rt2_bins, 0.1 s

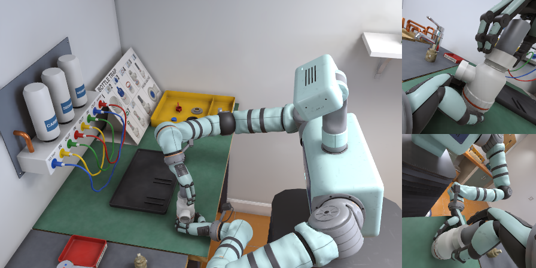R 487 -9 123, 1 -1 -100, -54 84 -1, 59, tips 13 3 105, 18 74 106, 3 76 106. L 487 -4 17, 54 -78 -32, -82 -57 0, 49, tips 12 -9 105, 17 -70 105, 3 -71 105. Base. Camera 343 818 991, 9 -80 -60, -99 -11 0

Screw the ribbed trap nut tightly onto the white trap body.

0 128 127 128 127 128 170 68 128 128 128 128 128 128 128 128 128 128 128 128 128 128 128 147 128 128 128 128 128 128 128 128 128 128 128 128
